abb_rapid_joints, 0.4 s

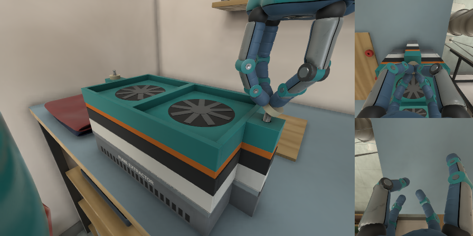R joints 87 44 -59 110 97 -101 121, 397 -115 229, 0 0 -100, 80 -61 0, 20, tips 0 -20 123, 75 0 122, 0 14 124, -32 0 123. L joints 90 50 -71 124 -81 88 -35, 337 121 184, -1 -1 -100, -62 -78 1, 7, tips 0 8 121, 8 0 119, 0 -13 122, -11 0 122. Torso joints 422. Base. Head 47 27. Camera 139 67 244, 61 65 -45, 73 -68 0
T_ROB_R: MoveAbsJ [86.6,44.4,-59.0,109.7,97.5,-101.3,121.2], vmax, fine, tool0;
T_ROB_R: g_MoveTo 20.1;
T_ROB_R: Set_thumb [0.0,-19.6,123.2];
T_ROB_R: Set_index [75.4,0.0,122.0];
T_ROB_R: Set_middle [0.0,13.9,123.6];
T_ROB_R: Set_ring [-31.7,0.0,123.1];
T_ROB_L: MoveAbsJ [89.9,49.6,-71.0,124.5,-81.3,88.2,-35.1], vmax, fine, tool0;
T_ROB_L: g_MoveTo 7.0;
T_ROB_L: Set_thumb [0.0,7.7,120.7];
T_ROB_L: Set_index [8.4,0.0,119.2];
T_ROB_L: Set_middle [0.0,-12.7,121.5];
T_ROB_L: Set_ring [-11.3,0.0,121.9];
Set_torso [422.4];
Set_base [0.0,0.0,0.0];
Set_head [47.0,26.9];

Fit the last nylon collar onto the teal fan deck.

T_ROB_R: g_MoveTo 20.6;
T_ROB_R: Set_thumb [0.0,-19.7,123.1];
T_ROB_R: Set_index [75.0,0.0,122.2];
T_ROB_R: Set_middle [0.0,14.0,123.3];
T_ROB_R: Set_ring [-31.6,0.0,123.1];
T_ROB_L: MoveAbsJ [89.8,49.5,-71.0,124.4,-81.5,88.1,-35.2], vmax, fine, tool0;
T_ROB_L: g_MoveTo 12.5;
T_ROB_L: Set_thumb [0.0,16.7,122.5];
T_ROB_L: Set_index [17.6,0.0,121.7];
T_ROB_L: Set_middle [0.0,-17.2,121.5];
T_ROB_L: Set_ring [-16.3,0.0,121.9];
Set_base [0.1,0.0,0.0];
Set_head [46.8,27.0];
